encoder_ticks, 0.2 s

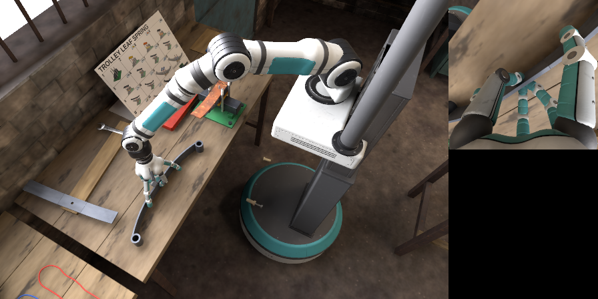R joints -42 67 68 14 53 36, 491 459 874, -22 6 -97, 97 -4 -22, 1, tips 0 -9 144, 90 -29 145, 5 6 142, -6 7 143, -90 -29 145. Torso joints 810. Base. Camera 30 793 1923, 25 -47 -85, -88 -47 0
1567,2812,2818,2210,2649,2455,1,0,-9,144,90,-29,145,5,6,142,-6,7,143,-90,-29,145,810,0,0,2048

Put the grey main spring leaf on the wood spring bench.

1568,2809,2818,2213,2657,2453,7,0,14,125,90,-29,145,-6,-8,129,6,-9,129,-90,-29,145,810,0,0,2048
